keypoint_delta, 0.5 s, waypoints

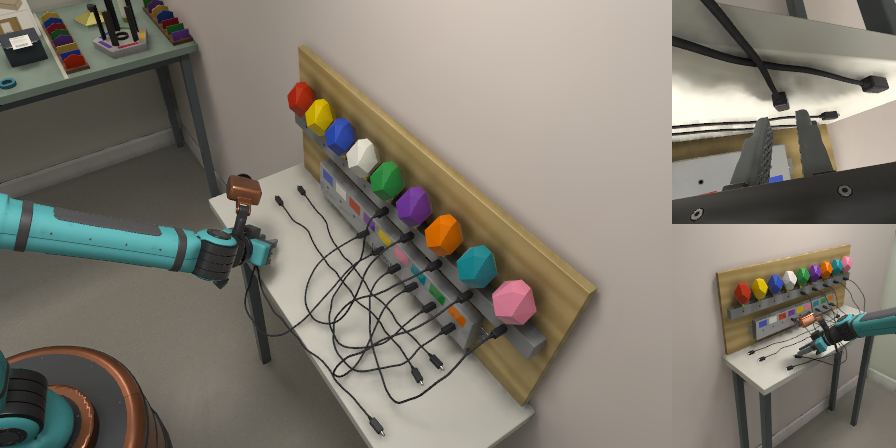R -157 906 805, 35 62 71, -90 0 44, 22. Camera 1761, 0 72 69, 100 0 0

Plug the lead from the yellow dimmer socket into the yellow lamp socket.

R503520504498499501498499500
